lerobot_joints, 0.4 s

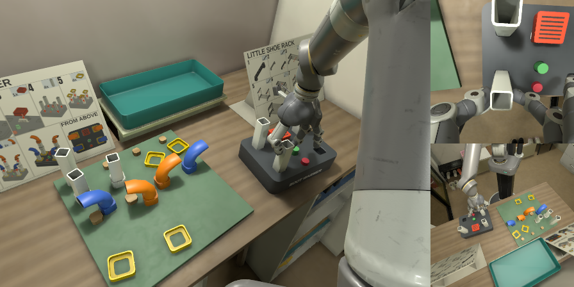R joints -15 28 -14 105 -6 56 33, 588 36 162, 1 0 -100, 63 -78 0, 27, tips 0 -27 175, 30 106 172, 0 23 177, -30 95 176. Torso joints 843. Camera -29 191 706, 73 6 -69, 16 -98 8
{"j1.pos": -15.4, "j2.pos": 27.9, "j3.pos": -14.3, "j4.pos": 105.3, "j5.pos": -5.6, "j6.pos": 55.6, "j7.pos": 32.7, "grip.pos": 18, "thumb_x.pos": 0.0, "thumb_y.pos": -27.4, "thumb_z.pos": 175.0, "index_x.pos": 30.3, "index_y.pos": 105.5, "index_z.pos": 171.9, "middle_x.pos": 0.0, "middle_y.pos": 22.7, "middle_z.pos": 176.6, "ring_x.pos": -30.3, "ring_y.pos": 95.5, "ring_z.pos": 176.1, "t1.pos": 842.9}

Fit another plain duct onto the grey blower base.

{"j1.pos": -15.5, "j2.pos": 27.3, "j3.pos": -14.4, "j4.pos": 105.3, "j5.pos": -5.9, "j6.pos": 56.1, "j7.pos": 32.7, "grip.pos": 22, "thumb_x.pos": 0.0, "thumb_y.pos": -31.9, "thumb_z.pos": 175.3, "index_x.pos": 30.3, "index_y.pos": 106.5, "index_z.pos": 171.4, "middle_x.pos": 0.0, "middle_y.pos": 26.4, "middle_z.pos": 177.1, "ring_x.pos": -30.3, "ring_y.pos": 95.1, "ring_z.pos": 176.2, "t1.pos": 842.6}
